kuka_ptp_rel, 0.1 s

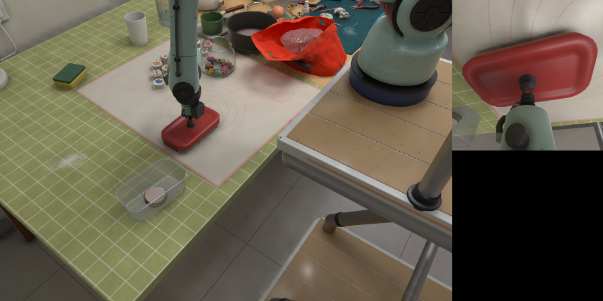R joints -35 60 1 115 -5 5 40, 669 151 772, 0 0 -100, 0 -100 0, 0. Camera 137 684 1455, 42 -55 -72, -80 -61 -1

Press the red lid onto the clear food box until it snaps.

PTP_REL {A1 0.04, A2 -0.81, A3 0.04, A4 0.40, A5 0.06, A6 0.42, A7 -0.07}
